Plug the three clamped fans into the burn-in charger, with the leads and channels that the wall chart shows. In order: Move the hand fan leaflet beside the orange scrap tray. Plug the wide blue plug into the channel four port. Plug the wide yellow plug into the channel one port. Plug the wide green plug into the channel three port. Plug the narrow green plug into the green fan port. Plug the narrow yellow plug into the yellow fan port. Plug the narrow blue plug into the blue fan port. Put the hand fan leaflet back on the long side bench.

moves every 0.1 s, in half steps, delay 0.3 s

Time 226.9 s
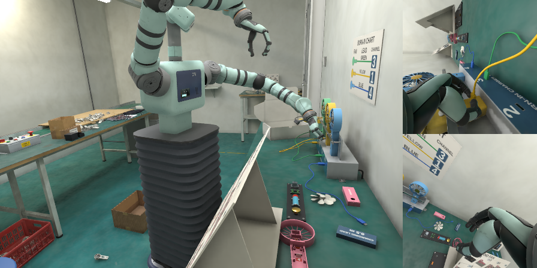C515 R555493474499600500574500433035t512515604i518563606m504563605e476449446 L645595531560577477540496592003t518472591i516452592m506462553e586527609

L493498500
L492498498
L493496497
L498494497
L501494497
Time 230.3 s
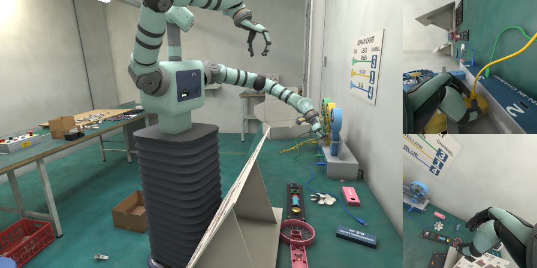C515 R554493474500600500574500433035t512515604i518563606m504563605e476449446 L647595529560577477540497592003t518473591i515452591m506462553e586529606

hold
hold
hold
L497496499
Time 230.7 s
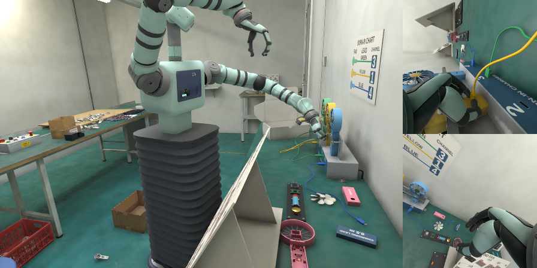C515 R555493474499600500574500433035t512515604i518563606m504563605e476449446 L647595529560577477540497592003t518473591i515452591m506462553e586529606

hold
hold
hold
L497496499
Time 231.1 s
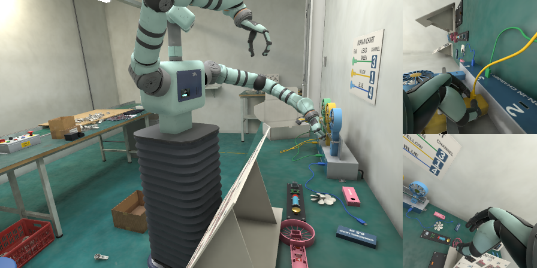C515 R555493474499600500574500433035t512515604i518563606m504563605e476449446 L647595529560577477540497592003t517472591i515452591m506462553e586528607

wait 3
Lt499484491i503515489
Lt499494497i502506496
Lt500501500i500499500
hold
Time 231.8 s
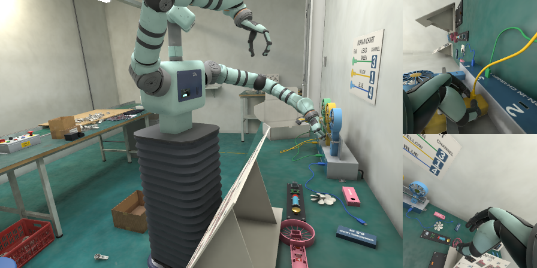C515 R555493474499600500574500433035t512515604i518563606m504563605e476449446 L647595529560577477540497592003t517472591i515452592m506462553e586528607

Lt500502500i499498500
Lt500503500i499498500
Lt500506500i499494500m500500501
Lt498506500i499492500m500501504
Lt497503500i499494500m500500505
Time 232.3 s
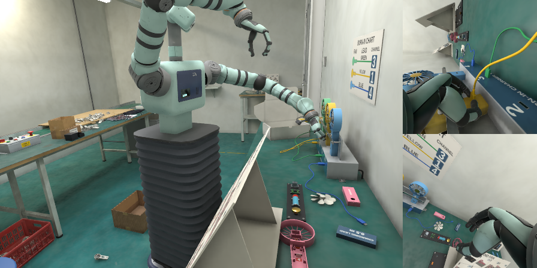C515 R555493474499600500574500433035t512515604i518563606m504563605e476449446 L647595529560577477540497592005t517474591i515450592m506462553e586528607

Lm500500505
Lm500500505
Lm500501504
L496494501m500501503
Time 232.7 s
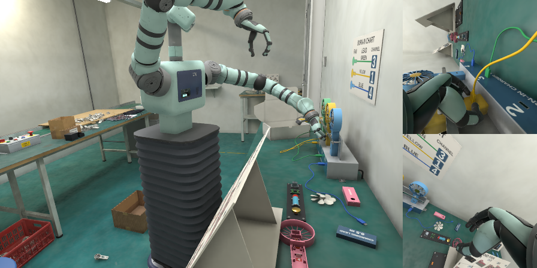C515 R555493474499600500574500433035t512515604i518563606m504563605e476449446 L647595529560577477540497592014t515479591i514443592m506463557e586528607

L489476502498500501500
L481454508494500502500m500500501
L468430524495500503500
L457410544
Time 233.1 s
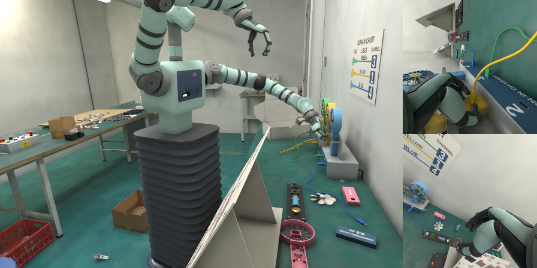C515 R555493474499600500574500433035t512515604i518563606m504563605e476449446 L647595529560577477540497592013t514479591i514443592m506463561e586528607

L463404567501498504500
L479408582503496508500
L485412588504496509500
L488414588504496509500
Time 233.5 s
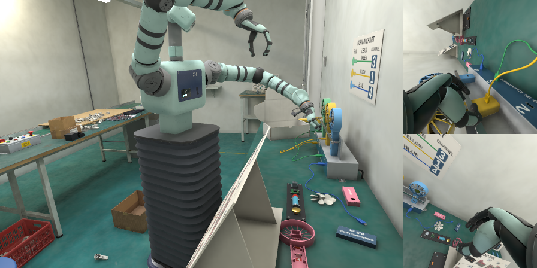C515 R555493474499600500574500433035t512515604i518563606m504563605e476449446 L640579536559577475539500592013t514479591i514443592m505463562e583512622

L489412590503496508500
L489412590503496508500
L487412591503496508500
L486412590503496508500
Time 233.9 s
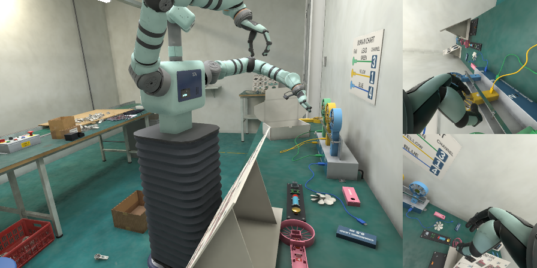C515 R555493474499600500574500433035t512515604i518563606m504563605e476449446 L637563554555581479536500593013t514479591i514443592m505463562e576501633

L486412590503496508500
L488414588501496509500
L491428572503496508500
L492448549
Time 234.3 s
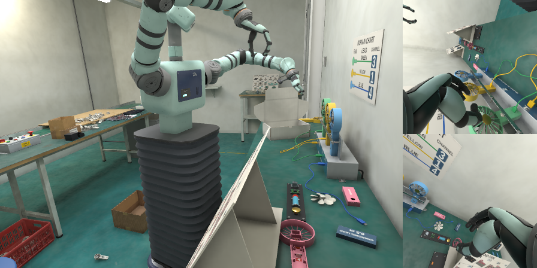C515 R555493474499600500574500433035t512515604i518563606m504563605e476449446 L634542576551584483532500595013t514479591i514443592m505463562e561487644

L495472525501498502500
L498488508
hold
hold
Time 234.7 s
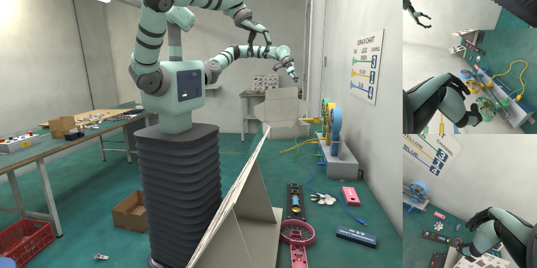C515 R555493474499600500574500433035t512515604i518563606m504563605e476449446 L633530589549586485530500595013t514479591i514443592m505463562e555483646

hold
B501497495
B503492485
B506487474
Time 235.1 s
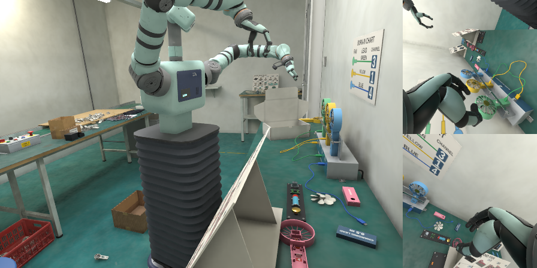C515 R555493474499600500574500433035t512515604i518563606m504563605e476449446 L633529590548586485529500596013t514479591i514443592m505463562e555483647

B508481463
L496496491501500502500 B510476453
B512471444
B513467436
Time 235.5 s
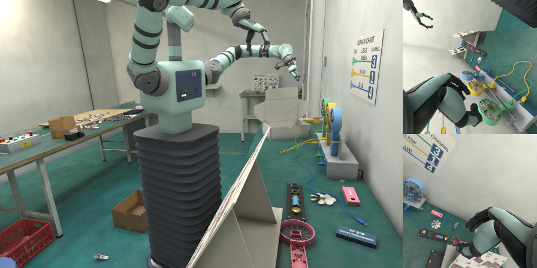C515 R551492468499600499571500429035t512515604i518563606m504563605e471449442 L634529581547586483534500594013t514479591i514443592m505463562e559483640

B514464430
B515462426
B515460424
B515459423
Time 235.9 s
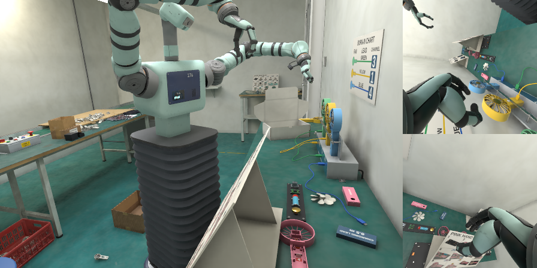C515 R531493438499600500556500417035t512515604i518563606m504563605e443449428 L634529533542587475551500586013t514479591i514443592m505463562e573483601

B515460424
B514462426
B513464431
B513467437
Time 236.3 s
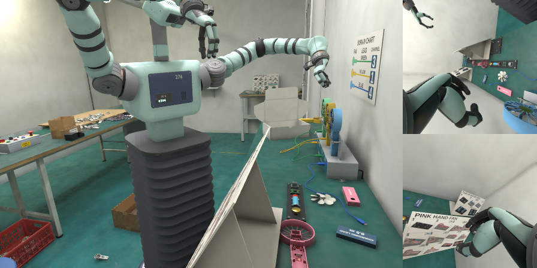C515 R499493410499600500535500406035t512515604i518563606m504563605e412449420 L622529478535587466570500572013t514479591i514443592m505463562e578483559

B512471444
B509476454
B507482464
B506487474
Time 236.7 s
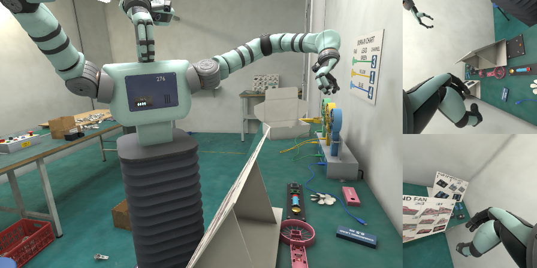C515 R467493391500600500516500401035t512515604i518563606m504563605e385449419 L600529434528587459583500556013t514479591i514443592m505463562e574483523

B503493486
hold
hold
hold
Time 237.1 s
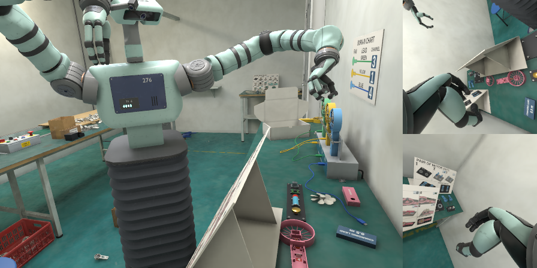C515 R449493385500600500506500400035t512515604i518563606m504563605e374449421 L587529414524587457588500548013t514479591i514443592m505463562e571483508

hold
hold
L492494498
hold
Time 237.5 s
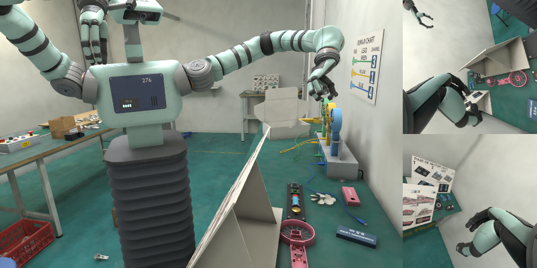C515 R450493386499600500505500400035t512515604i518563606m504563605e374449421 L587529414523587456588500547013t514479591i514443592m505463562e571483508

hold
hold
hold
R497502502 L497500502
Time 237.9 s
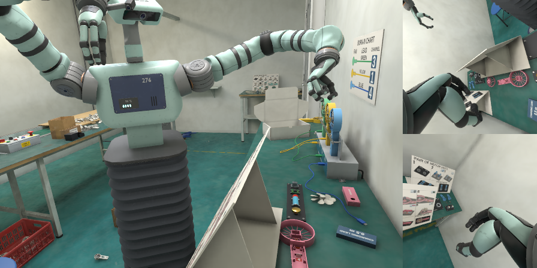C515 R449493385500600500505500400035t512515604i518563606m504563605e374449421 L587529413524587456588500547013t514479591i514443592m505463562e571483508

R494514499e502514496 L496512501e499512496
R496530498e503532493 L496528498e497524492
R498544497e503544491 L496542498e496534491
R499550498e502546489 L499550498e496534491
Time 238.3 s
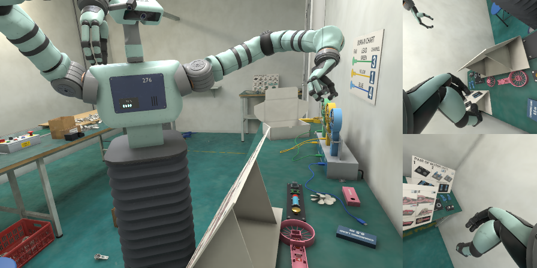C515 R450494385499600500505500400035t512515604i518563606m504563605e374450420 L587530414524587456588500547013t514479591i514443592m505463562e571483508

R498546501e501544487 L498546501500500500500e494532492
R498540504502500499500e502544489 L498540504e494528492
R496538505e502542489 L498536504e493528490
R495538503500500500500e502542489 L497536502e493526490
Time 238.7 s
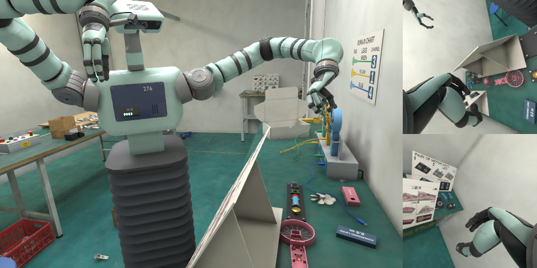C515 R450505384499600500505500400035t512515604i518563606m504563605e374460418 L587541413523587457588500547013t514479591i514443592m505463562e570490507

R495534503e502540489 L497534502e490522490
R497530502e500540490 L497530502e488520489
R496520505e501538494 L496520505e484516491
R497506507498500501500 L496504505e488506494
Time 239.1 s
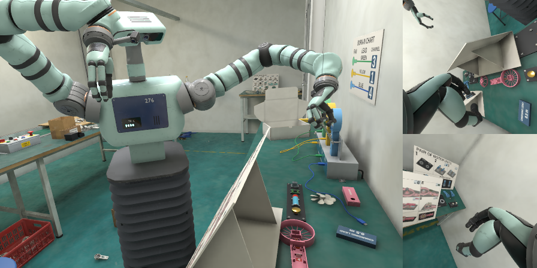C515 R450514385500600501505501400035t512515604i518563606m504563605e373469416 L587550413524587457588500548013t514479591i514443592m505463562e568495505

Le495498496
hold
hold
hold
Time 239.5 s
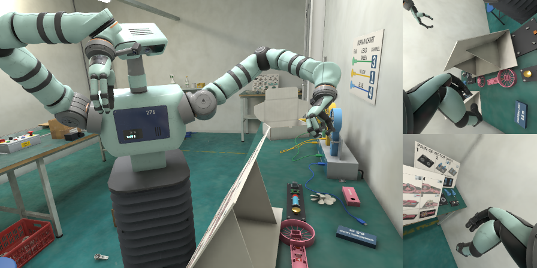C515 R450518385499600501505501400035t512515604i518563606m504563605e373474415 L587554413523587457588500547013t514479591i514443592m505463562e565497504

R497500499 L514522495
L530548491
L544570487
L555582484500500500500
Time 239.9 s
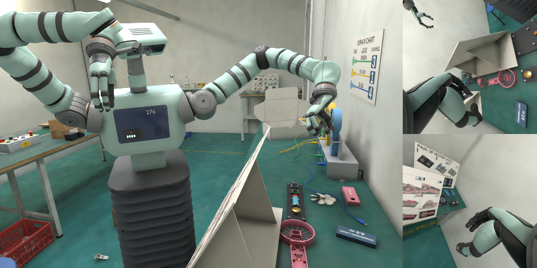C515 R450517386499600500505500400035t512515604i518563606m504563605e373474415 L587554414524587456588500547013t514479591i514443592m505463562e566498503

L559588484503500501500
L557590485
L556590483502498499500
L553592485
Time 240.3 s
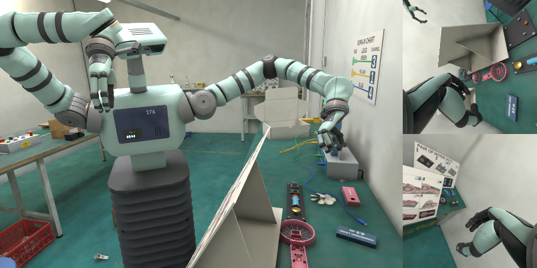C515 R450518385499600500505500400035t512515604i518563606m504563605e373474415 L598571410522587457588501547013t514479591i514443592m505463562e575513496

L543596488
L532596490
L520578494
L509554496
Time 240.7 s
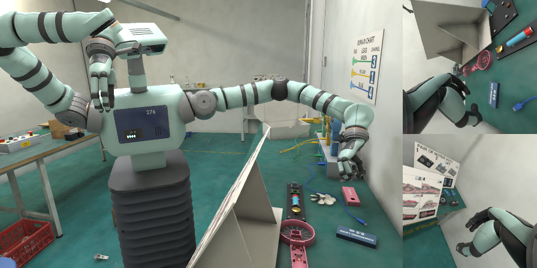C515 R450518385499600500505500400035t512515604i518563606m504563605e373474415 L609589407522588458588501547013t514479591i514443592m505463562e578529489

L503526501
hold
hold
hold
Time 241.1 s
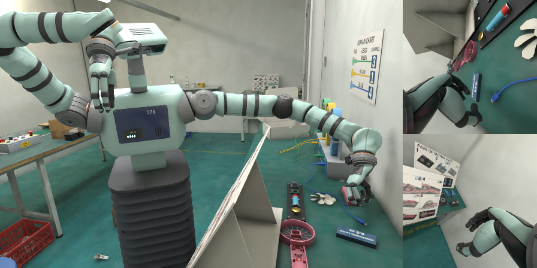C515 R450518385499600500505500400035t512515604i518563606m504563605e373474416 L615608405522588458588501547013t514479591i514443592m505463562e578544480

hold
hold
hold
hold
hold
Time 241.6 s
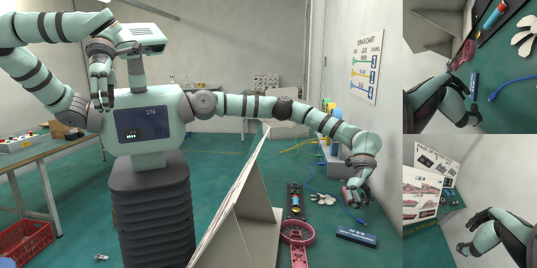C515 R450518385499600500505500400035t512515604i518563606m504563605e373474415 L615608405523588458588500548013t514479591i514443592m505463562e578544480

L497506502
L497518502500502500500
L499528503
L499534503503502501500
L498536504
L497534502
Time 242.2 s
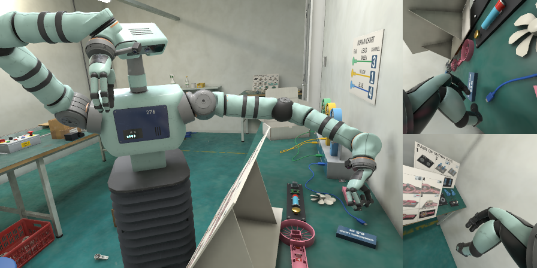C515 R450518385499600500505500400035t512515604i518563606m504563605e373474415 L615610405522588458588500547013t514479591i514443592m505463562e578546479

L497526502
L497516502499500498500
L497506502
hold
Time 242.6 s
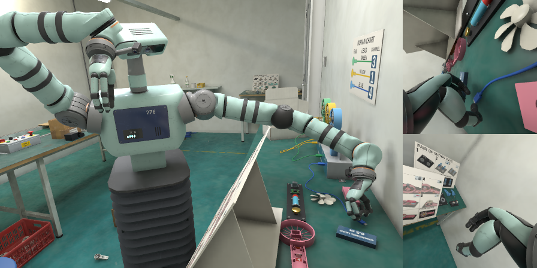C515 R450518385499600500505500400035t512515604i518563606m504563605e373474415 L615619405521589459589500546013t514479591i514443592m505463562e576552475

hold
hold
Lt501495500i501505500
hold
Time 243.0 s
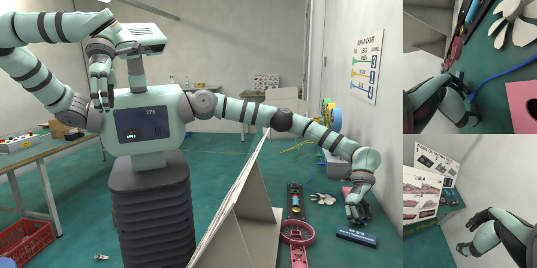C515 R450518385499600500505500400035t512515604i518563606m504563605e373474415 L615621406522588459589500546013t514479591i514443591m505463562e575554474

hold
Li500505500
Lt500498500
Li500504500
Lt500498500i500504500
Lt500502500i500501500
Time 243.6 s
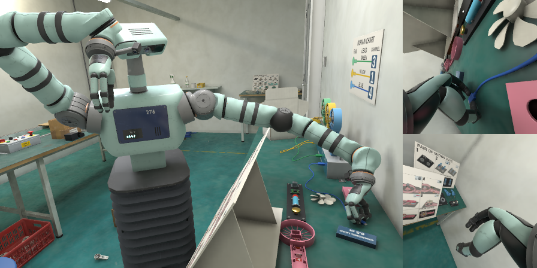C515 R450518385499600500505500400035t512515604i518563606m504563605e373474415 L615621405522588459589500546006t515474590i515448591m506463562e575554474

Lt500499499i500502499m500500499
Lt501496498i501504498m500500497
Lt501495498i501505498
Lm500500497
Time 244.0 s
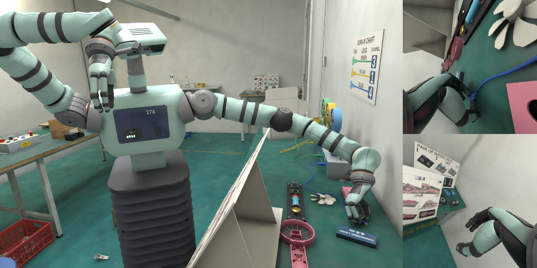C515 R450518385499600500505500400035t512515604i518563606m504563605e373474415 L615621405522588459589500546004t515474591i515450592m506463562e575554474

Lt500495498i501506498m500500497
hold
Lm500500497
hold
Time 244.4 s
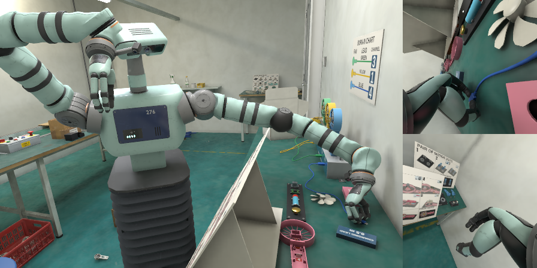C515 R450518385499600500505500400035t512515604i518563606m504563605e373474415 L615621405522588459589500546003t515473589i515451591m506463559e575554474

Lm500500498
L499494503t500493498i501508497m500500498
L499484503i501508496m500500498
L497472502
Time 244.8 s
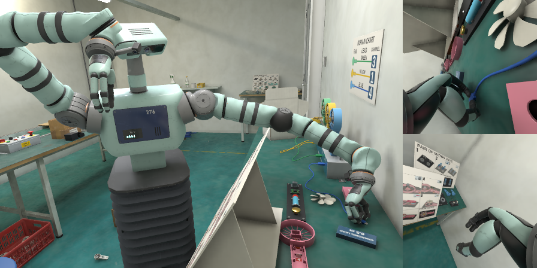C515 R450518385499600500505500400035t512515604i518563606m504563605e373474415 L615621405522588459589500546003t515472589i515451591m506463555e575554474

L497464502t500496499i501505497m500499498
L495460503t500497499i501504498m500499499
L495458503m500499500
L497464502m500500501
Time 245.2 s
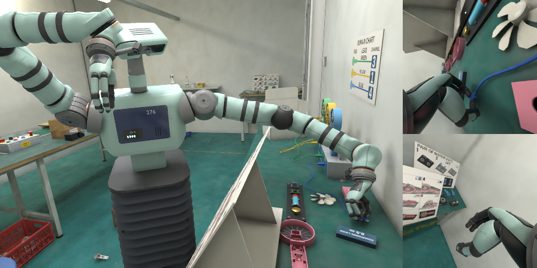C515 R450518385499600500505500400035t512515604i518563606m504563605e373474415 L616618406522588459589500546002t515472590i515451592m506463554e576552476

L498472501
L498480501
hold
hold
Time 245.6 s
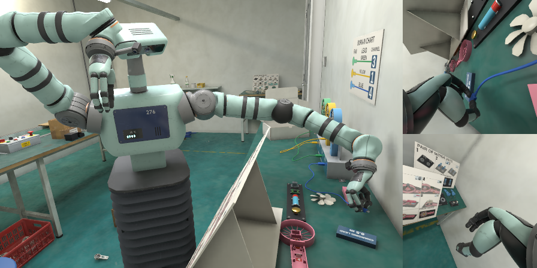C515 R450518385499600500505500400035t512515604i518563606m504563605e373474415 L616610406522588459589500546003t515472590i515451592m506462553e578546479

hold
L493476515498504501500
L491454526498506501500
L489434537500506500500i501505497
L486422543500508500500t501496499i501506497
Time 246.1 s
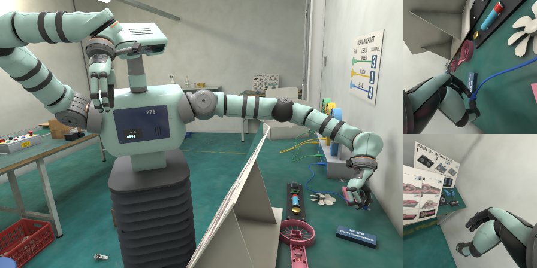C515 R450518385499600500505500400035t512515604i518563606m504563605e373474415 L615609406522588459589500546003t515472590i515451592m506462554e578545479

L484420547501510502500t501495498i501507496
L484422550499510503500t501494498m500500499
L482430559498512501500t500493497i501508496
L479440568500516500500t500492496i502508495
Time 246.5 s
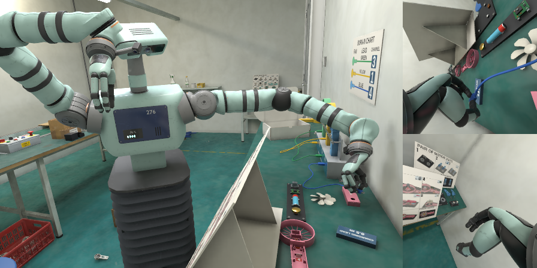C515 R450518385499600500505500400035t512515604i518563606m504563605e373474415 L613595414519588457591500541003t515473590i516452592m506462554e578530490

L473454577501518502500
L470470584501518502500t500491497i502509495
L470480586501518502500
L471486588501518502500e477454516
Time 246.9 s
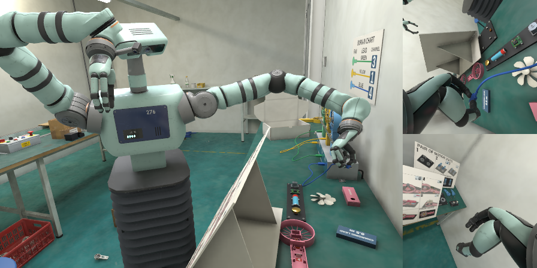C515 R450518385499600500505500400035t512515604i518563606m504563605e373474415 L610582425516588455594500534003t515473590i515452592m506462553e576517496

L471488588500520500500
L471488588500520500500
L468490588501520502500
L466494584501520502500
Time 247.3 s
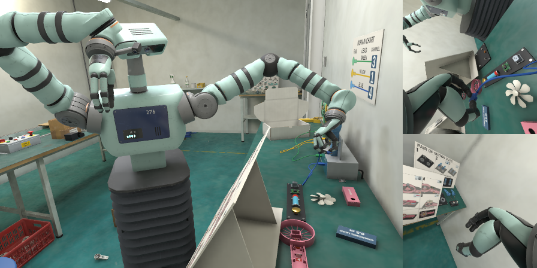C515 R450518385499600500505500400035t512515604i518563606m504563605e373474415 L603578445509588454598500520002t515472591i516452592m506462553e568500500

L457504578503522501500
L448516572504524502500
L440530558504526502500
L436540544506526501500
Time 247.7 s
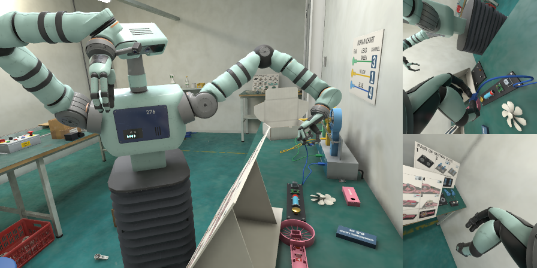C515 R450518385499600500505500400035t512515604i518563606m504563605e373474415 L597577461503588453600500507002t515472591i516452592m506462553e564494502

L431544538507526500500
L432546535506524498500
L432546535504524499500
L431546533504524499500
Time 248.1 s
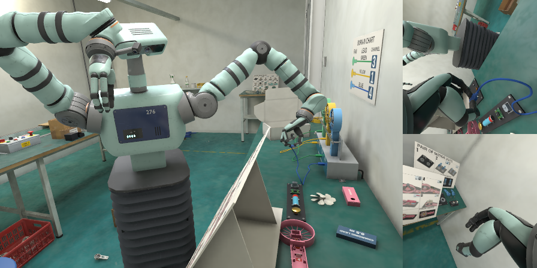C515 R450518385499600500505500400035t512515604i518563606m504563605e373474415 L584583474495589455599500489002t515472591i516452592m506462553e562491503

L432546532506524498500t502491496
L432546532506524498500
L435550533504522499500
L438554530504520499500
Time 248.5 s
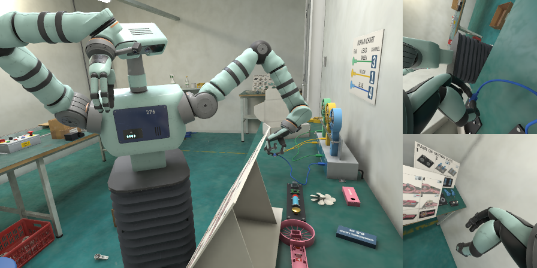C515 R450518385499600500505500400035t512515604i518563606m504563605e373474415 L569594481488591460596500471002t514472591i516452592m506462553e562491502

L451564524504516499500
L467570515503512498500
L484560509
L495542503
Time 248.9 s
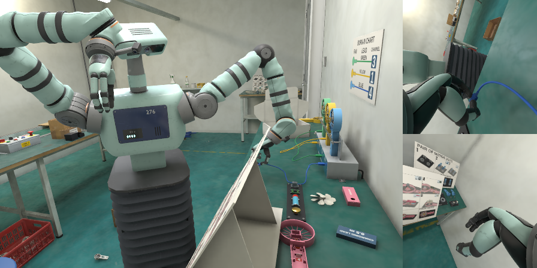C515 R450518385499600500505500400035t512515604i518563606m504563605e373474415 L554608489482592466589501455002t515472591i516452592m506462553e567499501

L498520501
Lt501494497i500507496
Lt500493496
Lt501492496i501508496
